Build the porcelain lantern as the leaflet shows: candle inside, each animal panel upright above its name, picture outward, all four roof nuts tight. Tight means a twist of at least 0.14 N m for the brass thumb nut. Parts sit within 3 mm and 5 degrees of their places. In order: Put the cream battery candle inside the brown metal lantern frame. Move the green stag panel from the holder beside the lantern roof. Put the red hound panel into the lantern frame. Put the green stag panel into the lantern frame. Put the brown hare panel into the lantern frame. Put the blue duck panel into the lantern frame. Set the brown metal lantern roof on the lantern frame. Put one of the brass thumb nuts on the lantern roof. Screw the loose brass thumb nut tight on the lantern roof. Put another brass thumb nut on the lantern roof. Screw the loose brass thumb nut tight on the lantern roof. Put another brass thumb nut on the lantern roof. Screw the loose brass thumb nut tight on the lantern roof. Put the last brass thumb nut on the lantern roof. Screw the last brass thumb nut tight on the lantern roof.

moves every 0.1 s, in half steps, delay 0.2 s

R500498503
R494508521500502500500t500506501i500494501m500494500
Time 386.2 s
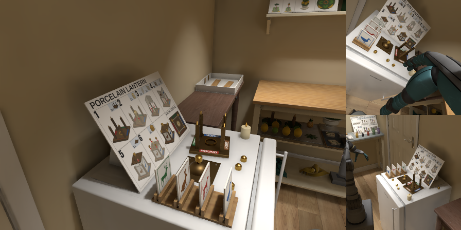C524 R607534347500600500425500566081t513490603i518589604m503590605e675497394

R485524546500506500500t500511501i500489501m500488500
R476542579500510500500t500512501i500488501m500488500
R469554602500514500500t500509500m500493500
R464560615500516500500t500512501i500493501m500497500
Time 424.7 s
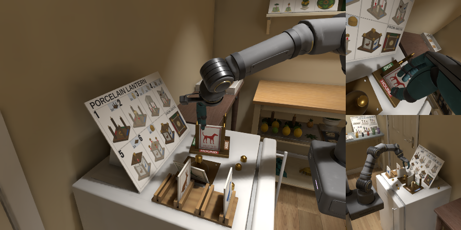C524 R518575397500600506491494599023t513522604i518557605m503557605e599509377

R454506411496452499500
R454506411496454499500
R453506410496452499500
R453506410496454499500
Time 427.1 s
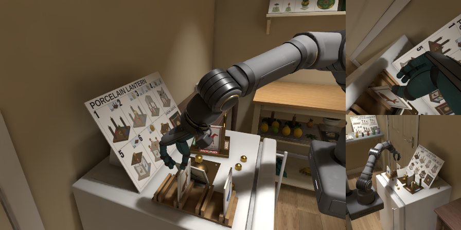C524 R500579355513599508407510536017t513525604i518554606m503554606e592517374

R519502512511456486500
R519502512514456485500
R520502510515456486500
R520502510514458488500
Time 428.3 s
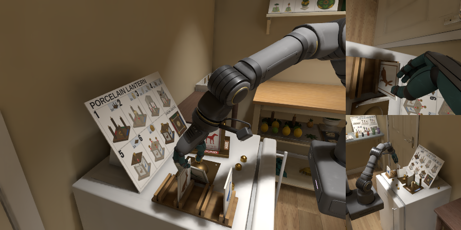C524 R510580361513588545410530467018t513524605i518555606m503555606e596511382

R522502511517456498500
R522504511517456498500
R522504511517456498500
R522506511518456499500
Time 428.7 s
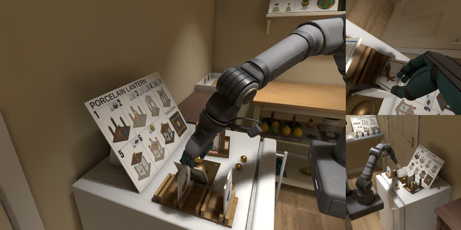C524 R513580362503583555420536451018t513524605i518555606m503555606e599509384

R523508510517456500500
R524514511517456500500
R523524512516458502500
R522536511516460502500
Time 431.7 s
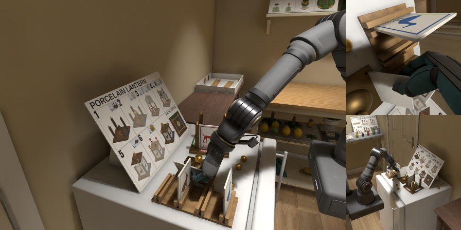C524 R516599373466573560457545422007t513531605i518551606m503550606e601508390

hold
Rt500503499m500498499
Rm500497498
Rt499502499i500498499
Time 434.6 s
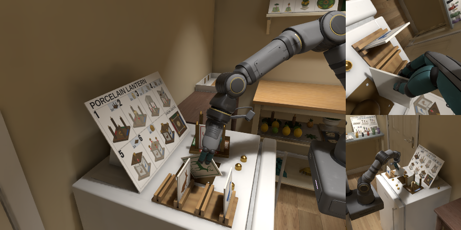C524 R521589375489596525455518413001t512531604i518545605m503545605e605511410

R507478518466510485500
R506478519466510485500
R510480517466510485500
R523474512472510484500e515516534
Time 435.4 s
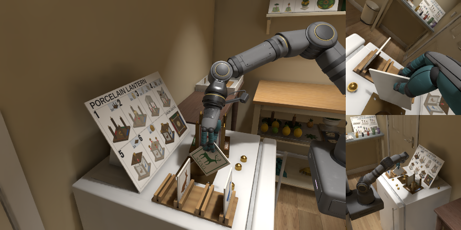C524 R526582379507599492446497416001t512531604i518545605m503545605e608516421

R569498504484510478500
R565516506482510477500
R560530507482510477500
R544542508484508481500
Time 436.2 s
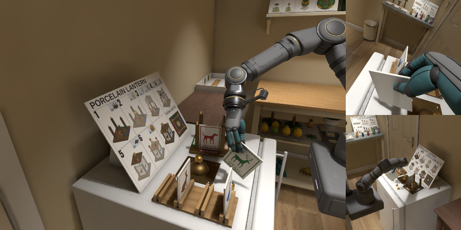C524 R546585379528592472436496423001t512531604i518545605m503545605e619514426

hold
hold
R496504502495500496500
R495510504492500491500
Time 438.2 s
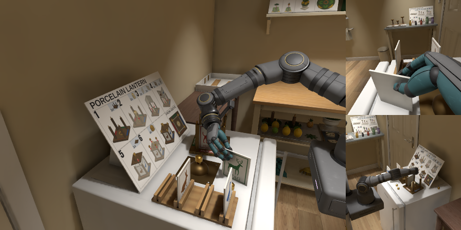C524 R540594385557562446435494424001t512531604i518545605m503544604e601539433

hold
R500498500
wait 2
R500500500t500501500i500501500m500501500
Rt500499500i500499500m500499500
R500500500i500501500m500501500
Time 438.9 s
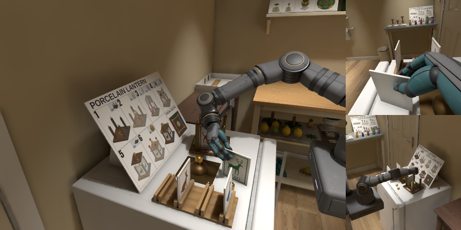C524 R539594385557562446435494424001t512531604i518546605m503545605e601539433

Rt500498500i500501500m500501500
Rt500498500i500503500m500503500
hold
Ri500503500m500503500
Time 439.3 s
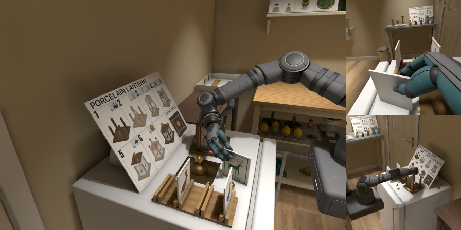C524 R539594385557562446435494424004t512529604i518546605m503546605e601539433

Rm500503500
Rt501500500
hold
R500498500500500503500
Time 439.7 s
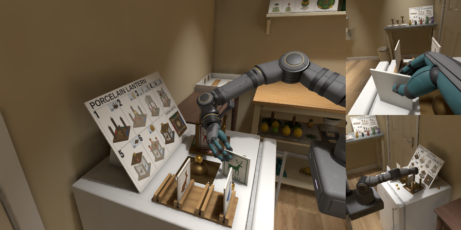C524 R539594385557562446435494424009t512528604i518550605m503550605e601539433

R504498498507500508500
R505498496513502512500
R509496494521502518500
R510496493525502524500
R510496493528502526500
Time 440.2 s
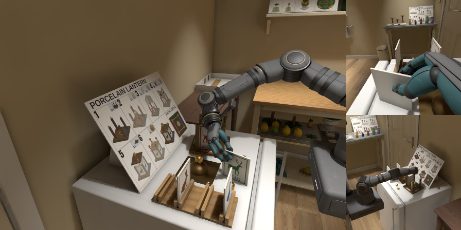C524 R540594385555565448435494424009t513528604i518550605m503550605e602537433

R512498491528502529500
R512498491528502529500
R512498491528502529500
R512498491530502527500
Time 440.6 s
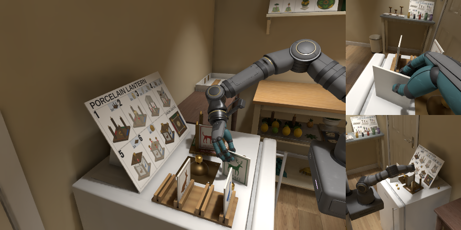C524 R541594384542581459434496425009t513528604i518550605m503550605e609526431

R512498491530502527500
R512498491528500526500
R510498493525500524500
R508498493521500518500
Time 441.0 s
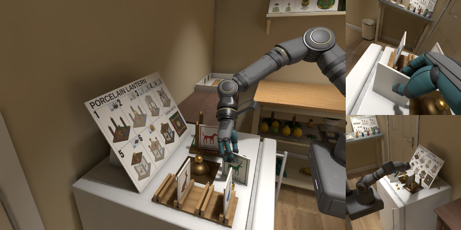C524 R543594383527593474434498425009t513528604i518550605m503550605e615517427

R505500496515500514500
hold
hold
hold
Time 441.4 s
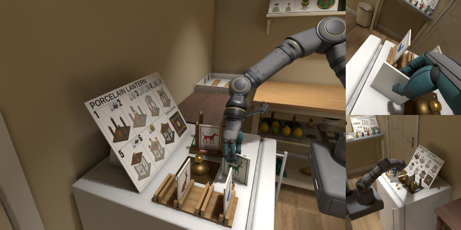C524 R543594382517597485434500425009t513528604i518550605m503550605e618513424

R500498500t500505500i500496500m500496500
hold
Ri500496500m500496500
hold
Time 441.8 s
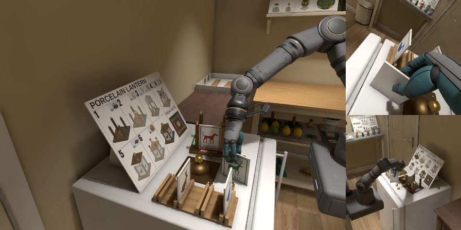C524 R544594382516598486434500425005t513530604i518548605m503548605e619512424

Rt500502500
Rt500504499i499498499m501497500
Rt500505499i499497499
Rt500506499m501496500
Rt500507498i499497499
Rt500506498i500497499m500497499
Rt499504498m500498498
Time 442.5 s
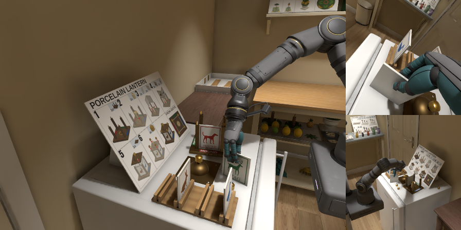C524 R544594382516598486434500425000t512532605i517546605m504545606e619512424

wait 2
R502480501
R500458500t499502500i500501500m499500500
R499434502t499503500
R499418502502502501500t500504499i501500500m499500499
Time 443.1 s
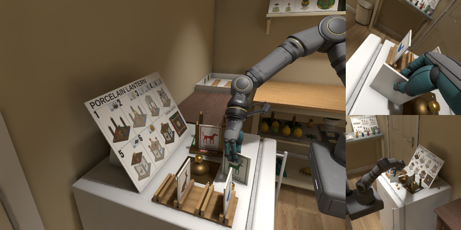C524 R544592382516598486434500425001t512532605i518546605m504546606e620511423

R498412506500504500500t500505499
R497408510500506500500t501506497i501498499m500499498
R493410522498512499500t500504498i500496499m501498499
R489412534498518499500
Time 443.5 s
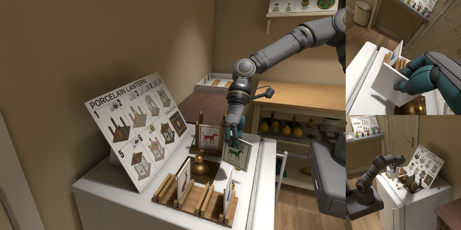C524 R543578382515598486433500426001t512533605i519547606m503547605e625506418

R483422550497528498500
R478434563497536498500
R474456575497542498500
R472474581497546498500
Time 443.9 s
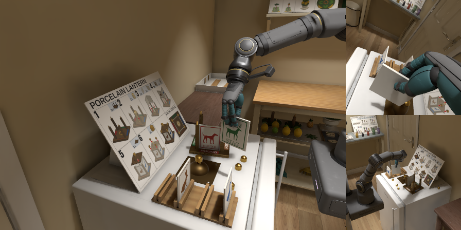C524 R541564389514598483423500436001t512533604i519546606m504547605e629503413

R473488582497546498500
R472494581496546499500
R472496581497546500500
R472496581497546500500
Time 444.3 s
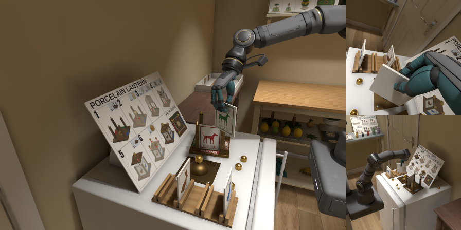C524 R536561403510597477409500459001t512532604i519545606m504547605e630502413

R473496580498546499500
R473496580498546499500
R473496580497546500500
R473494580497546500500
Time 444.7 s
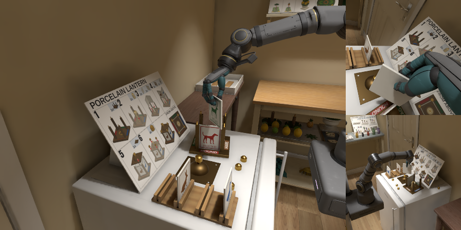C524 R531560414505596474402500481001t512532604i519545606m504547605e629503413

R475494581497546500500
R474494578497546500500
R477496570498542503500
R480498557499534502500
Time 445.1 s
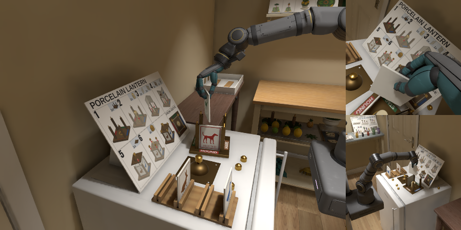C524 R526559429497596472401500511001t512532604i519545606m504547605e626504414

R487498538499522502500
hold
R498498506
hold
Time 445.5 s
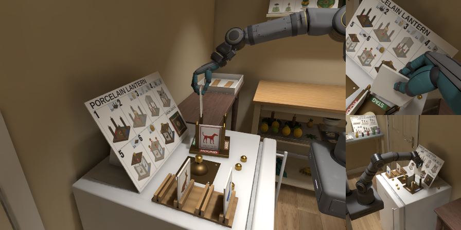C524 R523559437491595472404499527001t512532604i519545606m504547605e624504415

hold
R502504501498504503500
R502508501495510506500
R502514501493514510500
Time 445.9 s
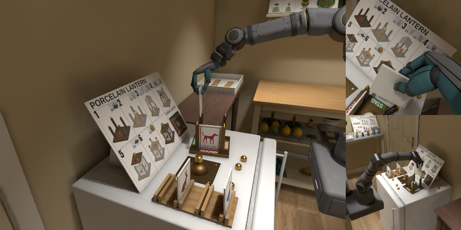C524 R523559437491595472404499527001t512532604i519545606m504547605e624504414

R502516501492514511500
R502520501494510508500
R502520501
R499518502
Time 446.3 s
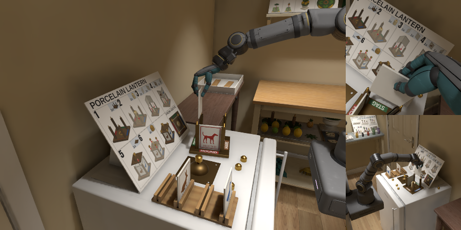C524 R523561437484594469406495534001t512532604i519545606m504547605e626504414

R499514502
R499510502
R500508503
R502504504
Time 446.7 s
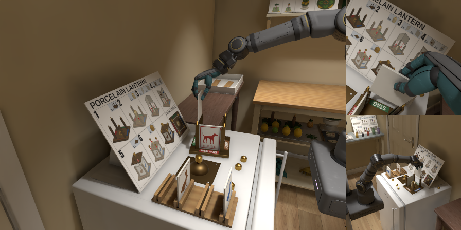C524 R523565437483593468407495535001t512532604i519545606m504547605e626504415

R502502507
R501502506
R500504503
R500508500503500500500
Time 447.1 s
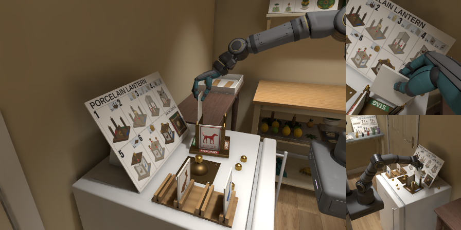C524 R523565437483593468407495535001t512532604i519545606m504547605e626504415

R500510497
R499514494508500499500
R499516492508500499500
R499512492
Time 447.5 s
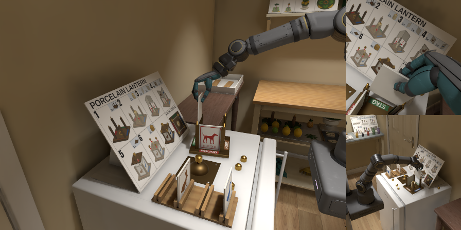C524 R523567437483594470407494535001t512532604i519545606m504547605e626504415

R498506496
R498500499501500498500
hold
hold
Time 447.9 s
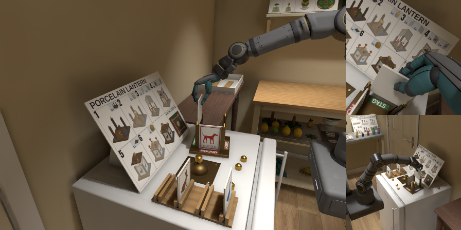C524 R523569436483595473407494535001t512532604i519545606m504547605e626504414

hold
R500512500503500500500
R500526497506500499500
R499544494507500498500
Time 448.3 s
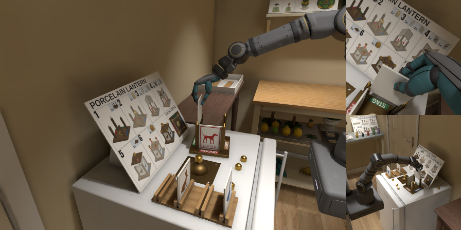C524 R523569436484595473407494535001t512532604i519545606m504547605e625504414

R498554496506500499500
R498564499
R500572500
R500570500
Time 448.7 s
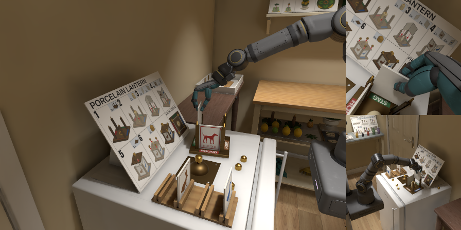C524 R523578436485596477406493535001t512532604i519545606m504547605e624505416

R500562500
R500546500
R500532500
hold
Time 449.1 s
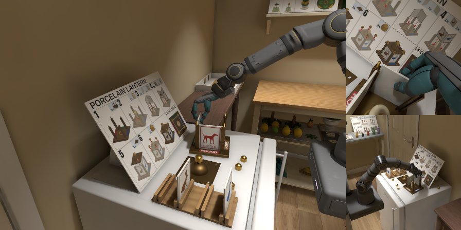C524 R523588435484596477406493535001t512532604i519545606m504547605e622508419

hold
hold
Rt500501500i499500500m500499500
Rt500501500
Rt500499500i500501500m500501500
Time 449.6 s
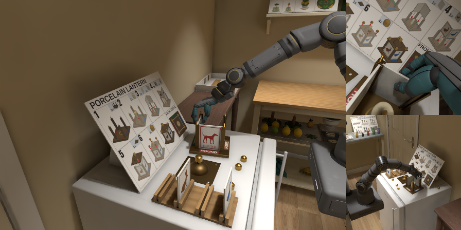C524 R523591435484596477406493535003t511531605i518546606m503547605e621509421

Ri501501500
Rt500498500i501502500m500502500
Rt500497500i500503500m500503500
Rt500494500i500507500m500506500
Rt501492500i500509500m500508500
Ri499507500m500506500
hold
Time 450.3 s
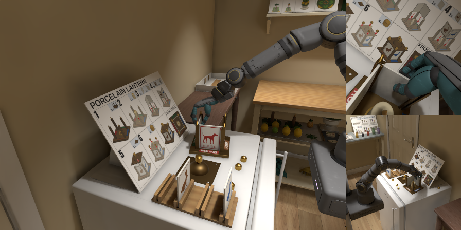C524 R523591435484596477406493535012t511527604i519551606m503552605e621509421

hold
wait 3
R500496500
R500480500
R500458500
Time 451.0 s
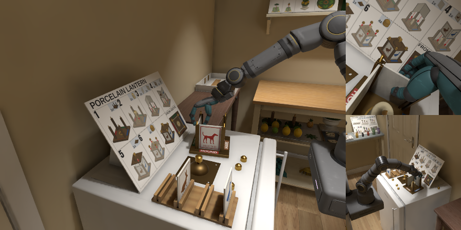C524 R523591435484596477406493535022t512522604i518557606m503557605e621509421

R498430493
R494414481
R487422450501502498500
R479442422
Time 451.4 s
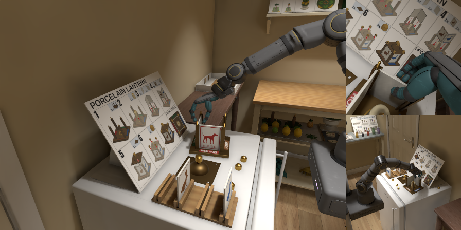C524 R523583435484596477407493535022t512522604i518557606m503557605e623506416

R472470397502504497500
R468488386501504496500
R467504378501504496500
R465512376502504497500
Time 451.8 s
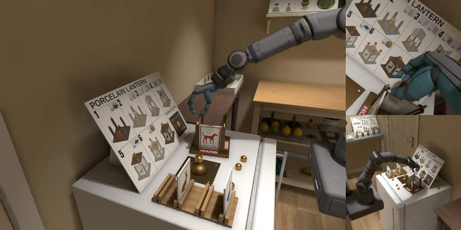C524 R519574422485596478407494536022t512522604i518557606m503557605e621501405

R466518372502504497500
R465518374502504497500
R466518372501504496500
R466518372501504496500
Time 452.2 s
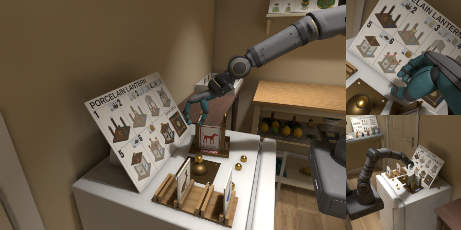C524 R514576401487597480408496538022t512522604i518557606m503557605e616501395

R466518372502504497500
R468518376502504497500e457518458
R471516391501504498500
R476512412
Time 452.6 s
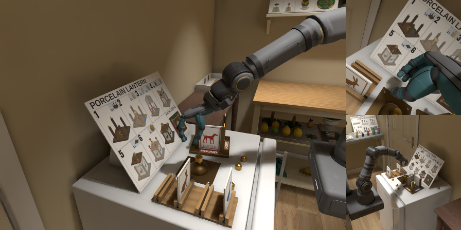C524 R508579379489598481409498540022t512522604i518557606m503557605e609503387

R486508445500502500500
R493502472
hold
hold
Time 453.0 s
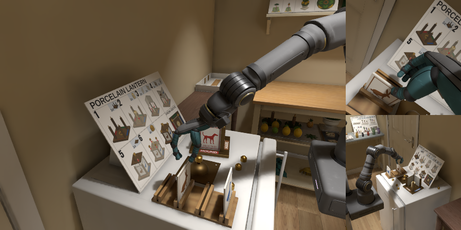C524 R505581366490598482409498542022t512522604i518557606m503557605e605505383

hold
R499514504498500499500
R499528504497500498500
R499542504
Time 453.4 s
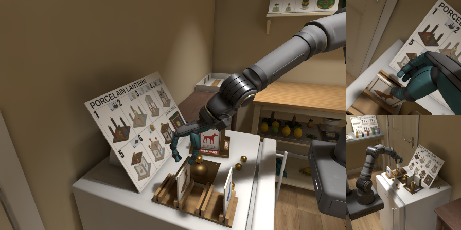C524 R504582365490598482409498542022t512522604i518557606m503557605e604505382

R498544503498500496500
R499542502
R500538503
R500526503
